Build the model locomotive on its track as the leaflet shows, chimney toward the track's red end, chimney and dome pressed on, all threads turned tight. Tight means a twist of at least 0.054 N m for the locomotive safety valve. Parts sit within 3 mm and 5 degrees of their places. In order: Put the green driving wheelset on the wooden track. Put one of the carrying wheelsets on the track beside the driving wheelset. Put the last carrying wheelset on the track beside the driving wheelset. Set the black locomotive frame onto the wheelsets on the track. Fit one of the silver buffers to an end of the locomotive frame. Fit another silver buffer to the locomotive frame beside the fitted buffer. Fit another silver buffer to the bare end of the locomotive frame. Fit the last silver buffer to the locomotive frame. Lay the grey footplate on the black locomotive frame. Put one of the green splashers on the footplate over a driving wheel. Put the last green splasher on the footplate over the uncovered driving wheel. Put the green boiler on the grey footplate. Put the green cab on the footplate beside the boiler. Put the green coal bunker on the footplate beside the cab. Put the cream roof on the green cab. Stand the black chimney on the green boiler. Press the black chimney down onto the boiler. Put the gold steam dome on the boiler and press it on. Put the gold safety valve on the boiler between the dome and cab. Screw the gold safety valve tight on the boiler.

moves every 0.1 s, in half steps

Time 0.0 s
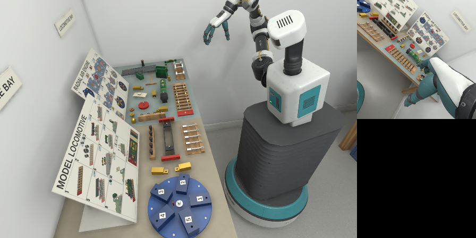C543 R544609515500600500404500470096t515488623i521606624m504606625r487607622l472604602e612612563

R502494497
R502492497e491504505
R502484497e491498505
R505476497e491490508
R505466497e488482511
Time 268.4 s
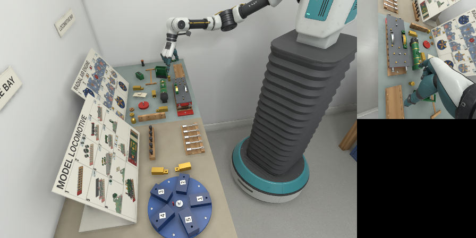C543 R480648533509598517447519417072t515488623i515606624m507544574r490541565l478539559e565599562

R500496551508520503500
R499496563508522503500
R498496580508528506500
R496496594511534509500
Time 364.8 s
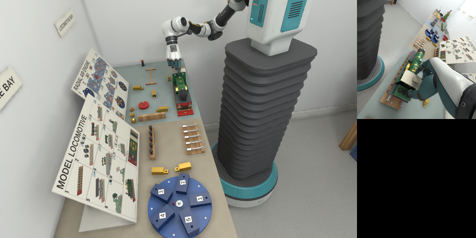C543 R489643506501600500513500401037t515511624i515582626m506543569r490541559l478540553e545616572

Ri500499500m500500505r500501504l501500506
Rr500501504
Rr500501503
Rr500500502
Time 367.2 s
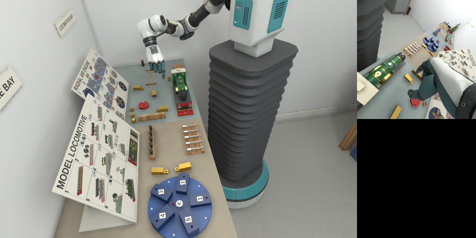C543 R467632478502600500536500407035t515512624i515581626m506543574r490540566l479540559e501608561

B505498512
hold
hold
hold
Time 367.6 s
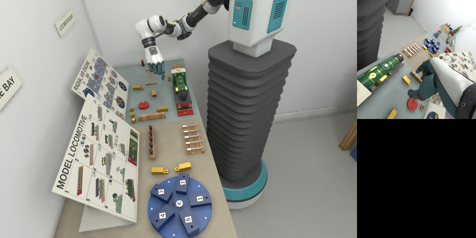C543 R468631476501600500538500407035t515512624i515581626m506543574r490540566l479540559e498607560

hold
hold
hold
hold
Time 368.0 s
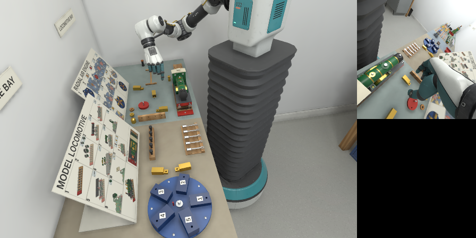C543 R467631476501600500538500407035t515512624i515581626m506543574r490540566l479540559e498607559

hold
R498498503504508498500t500502500i500498500
R490502510507516495500t500512500i500488500
R480504515509524492500t500505500i500495500m500500499
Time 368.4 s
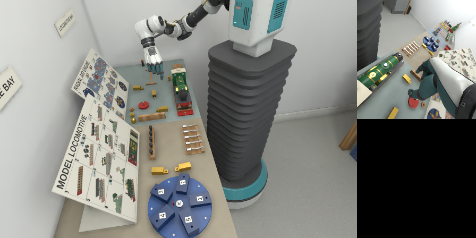C543 R466631477503600502533501405031t515514624i515578626m506543574r490540566l479540559e498607560

R477506520512530492500t500503500i500496500m500501500
R474506523513534490500t500503500i500496500m500501500
R474506523514536488500m500500501
R474506523514536488500t500504500
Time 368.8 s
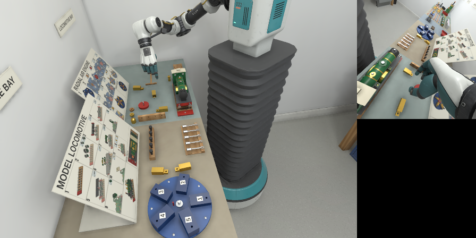C543 R461633482512599509511508401022t515520625i515572626m506544574r490540566l479540559e497603563

R474506523516536490500i500496499
R473506524516536490500t500509499i501490498m500500498r500500498l500500499
R473506524516536490500t500502500i500500499m500500499r499500500l500499500
R473506524514536488500i500502500r500500501
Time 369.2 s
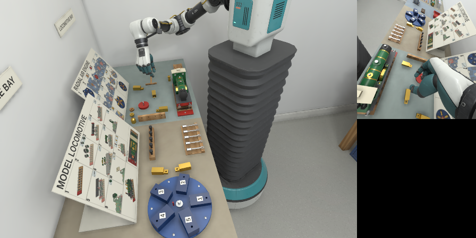C543 R456635488523596515487519403012t515526624i516565624m506544573r490540565l479539559e496601564

R474506523513536490500m500500501r500500501l500500501
R474506526515536491500
R476508527515536491500
R475506528513536490500
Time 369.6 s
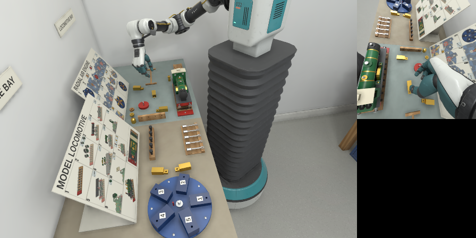C543 R451637493534593517464530411017t515524624i515569625m506544574r490540566l479539560e495600564

R475506528513536493500
R476506527513536493500
R478508528513538493500
R478506528513538493500
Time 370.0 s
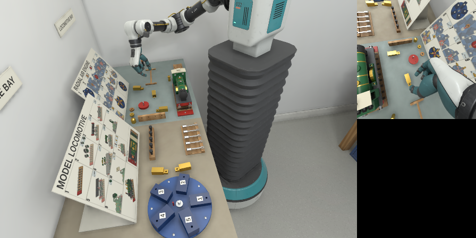C543 R446638499544589515445540426017t515524624i515569625m507544574r490540566l479539560e495598565

R478506531513536493500
R479506529512536494500
R479506532512538494500
R479506532512538494500
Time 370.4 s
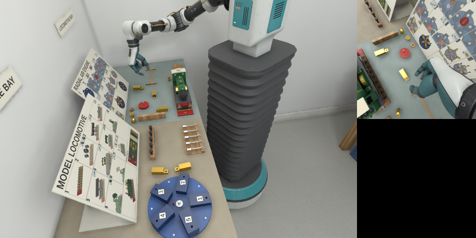C543 R442640506551585510430548447017t515524624i515569625m507544574r490540566l479539560e495597566

R479508532512538494500
R481508531514538496500
R482506532512538497500
R482506532512538497500
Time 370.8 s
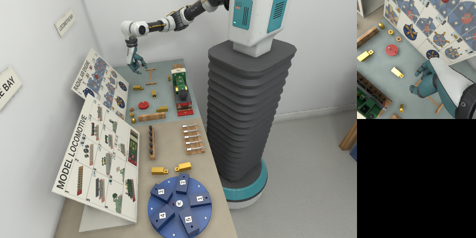C543 R437642512556583503421554472017t515524624i515569625m507544574r490540566l479539560e494596567

R481506536512538497500
R484506536512538497500
R484504539512538497500
R486504537512538497500
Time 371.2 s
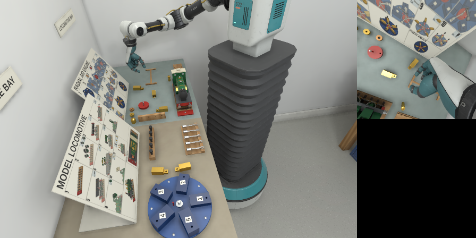C543 R434644520557582494418557498017t515524624i515569625m507544574r490540566l479539560e494594568

R484506536513538500500
R486506537513538500500
R487506538513538500500
R488504541513538500500
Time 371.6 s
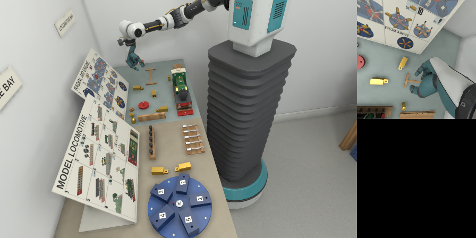C543 R430645527555582486422557525017t515524624i515569625m507544574r490540566l479539560e494593569

R488504541513538503500
R489504542513538503500
R490506541513536503500
R490504541514536501500
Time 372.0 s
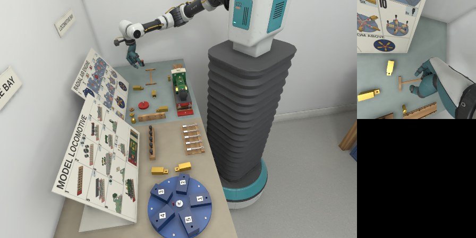C543 R427647536549584479431553550017t515524624i515569625m506544574r490540566l479539560e495592570

R490504541514538501500
R492504542513538503500
R493506543513538506500
R495506545516536505500
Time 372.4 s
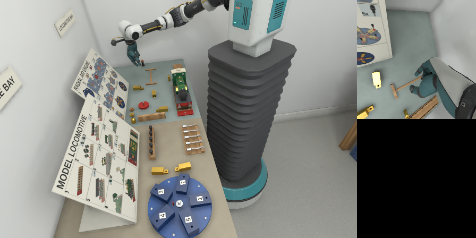C543 R424649545541587475447546571017t515524624i515569625m507544574r490540566l479539560e495592570

R496504543516536505500
R498504544515536504500
R499504546515538507500
R501504547515538507500
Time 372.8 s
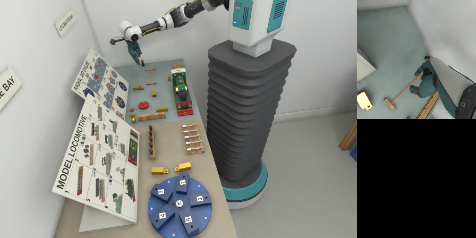C543 R423651554531592475466536587017t515524624i515569625m506544574r490540566l479539560e495592570

R501504547517536508500
R501504547517534508500
R504506547517536508500
R504504547517536508500
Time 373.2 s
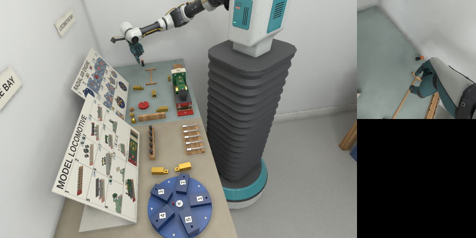C543 R422652564520596479488524596017t515524624i515569625m506544574r490540566l479539560e495593570

R505504548518536509500
R504504547518534509500
R505506548518534509500
R504504547518534509500
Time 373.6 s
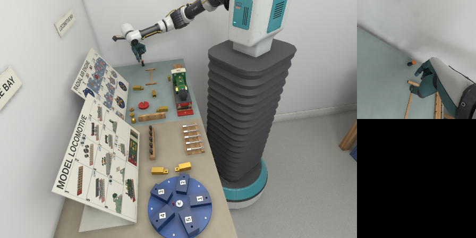C543 R422654574509599487511512599017t515524624i515569625m507544574r490540566l479539560e496595569

R507504546518534509500
R505504542517532508500
R504504539513528506500
R503510538509522505500
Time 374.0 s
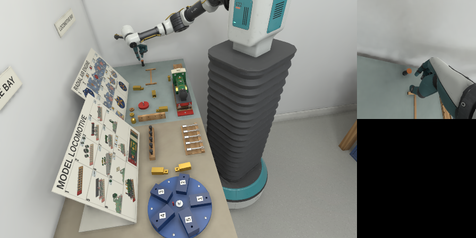C543 R422656584502600496532503595017t515524624i515569625m506544574r490540566l479539560e495598565

R502512540508514503500
R502510527506506502500
hold
hold
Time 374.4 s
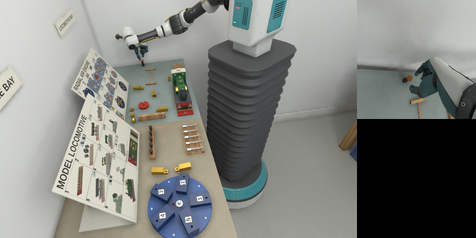C543 R422658590501600500538500592017t515524624i515569625m506544574r490540566l479539560e493600562

hold
hold
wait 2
R504494498
hold
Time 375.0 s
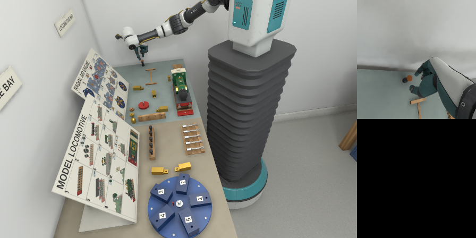C543 R422658590500600500538500592017t515524624i515569625m506544574r490540566l479539560e494600563

hold
hold
R501502511
R501508521
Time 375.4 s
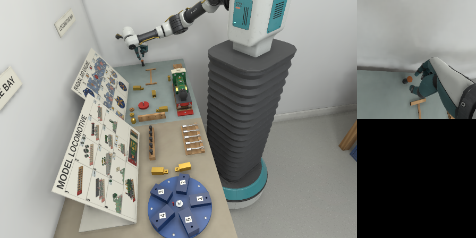C543 R421659591500600500538500592017t515524624i515569625m506544574r490540566l479539560e493600563

R502508517
hold
hold
hold
hold
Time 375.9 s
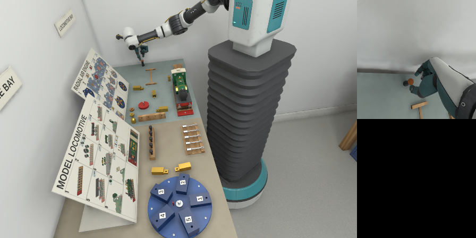C543 R421660593500600500538500592017t515524624i515569625m506544574r490540566l479539560e493600562

R502510497500502500500
R500526497
R499536494
R501534496
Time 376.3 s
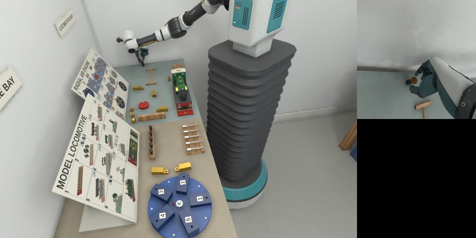C543 R421666593501600500539500592017t515524624i515569625m506544574r490540566l479539560e491603557

R502528497500500503500
R504518498
R504506498502500501500
hold
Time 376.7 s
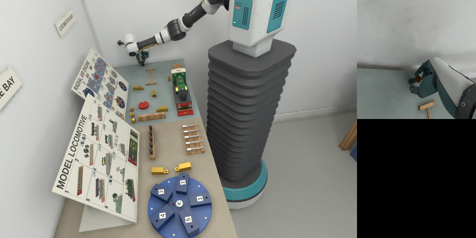C543 R421670593500600500539500592017t515524624i515569625m507544574r490540566l479539560e490605553

R504496498
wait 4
R504494498
hold
hold
hold
Rt500506500i500497500
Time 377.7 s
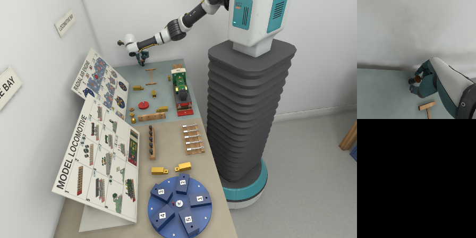C543 R421670593500600500539500592017t515524624i515569625m506544574r490540566l479539560e490605553

hold
Rt500506500i500496500
Rt500505500i500496500
Rt500504500
